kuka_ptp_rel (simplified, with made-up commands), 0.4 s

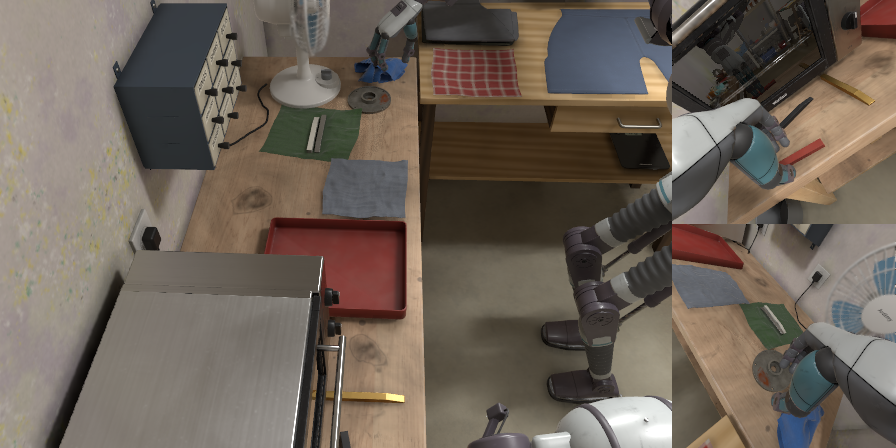R joints 85 79 -64 115 75 -51 11, 661 -380 934, 0 -1 -100, 89 45 0, 47, tips 21 24 153, 30 92 155, 6 92 155. L joints 21 70 11 82 81 -56 -20, 629 755 854, -1 0 -100, -100 8 1, 34, tips 22 -31 153, 30 -85 155, 6 -86 154. Torso joints 436. Base. Camera 677 1075 1855, 8 -67 -74, -100 -7 -4

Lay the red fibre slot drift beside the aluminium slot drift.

R: GRIP(46.8)
L: PTP_REL {A1 0.10, A2 -0.14, A3 -0.17, A4 -0.14, A5 -0.04, A6 0.11, A7 -0.14}
